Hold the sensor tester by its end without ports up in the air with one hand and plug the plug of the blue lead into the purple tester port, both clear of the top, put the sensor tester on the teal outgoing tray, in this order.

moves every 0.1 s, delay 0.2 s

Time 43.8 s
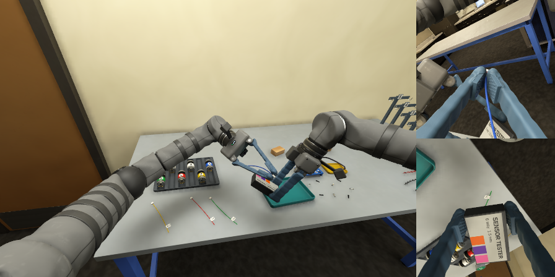C532 R555609341455589494472479406053e627548274 L547583332558512419434565463000e444592336

R512482474502480511500 L511501491
R513481474502480511500 L510500489500500498500
R513481475503479511500 L509500488
R513481475503479511500 L509500486500500499500
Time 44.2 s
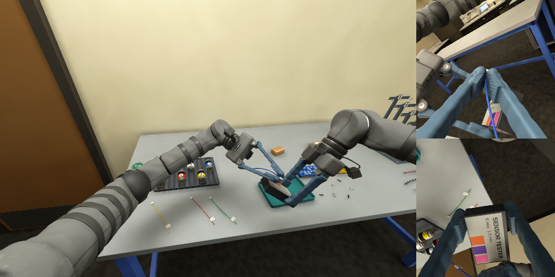C532 R560603333446583485498481402053e632548267 L551583330559509419438569463000e447594335

R512478474504479512500 L509502486
R512478474504479512500 L508503487
R513480475503480512500 L508501488
R512483479502482511500 L506501490
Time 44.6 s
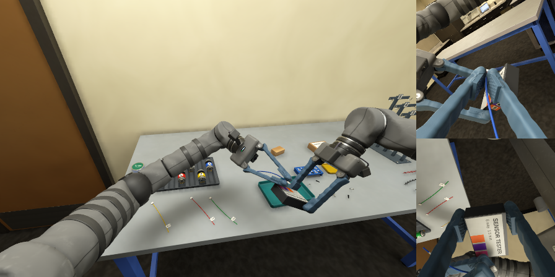C532 R564597324441577474524486404053e635548264 L554582326559508419439570463000e448596334

R510487483502486508500 L505500491
R506493489 L503499494
R502497495500496502500
hold
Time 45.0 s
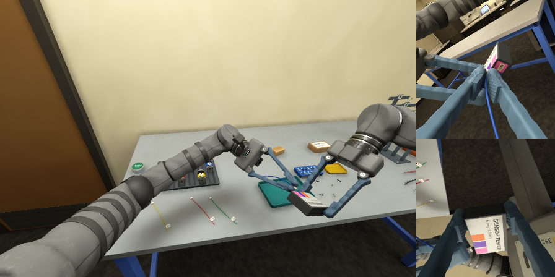C532 R568591316439570464546495411053e637547261 L557583322559508419439570463000e449598333

hold
hold
R500499500498500502500
R500499500497500505500
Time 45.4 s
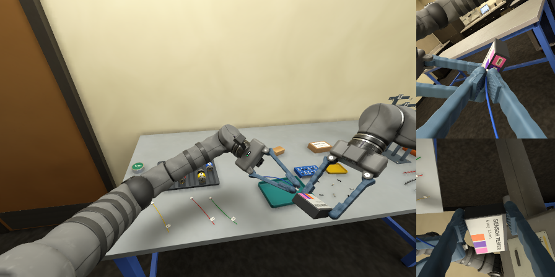C532 R568590315439569462549496413053e637547261 L557582321559508419439570463000e449598333

R500500500494500510500
R500500499492499514500
R500500499492499514500
R500499500493500511500
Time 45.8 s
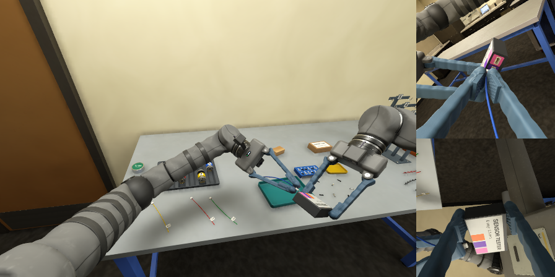C532 R568590315435565460549495413053e637549261 L557582321559508419439570463000e449598333

R500499500496500507500
hold
hold
hold
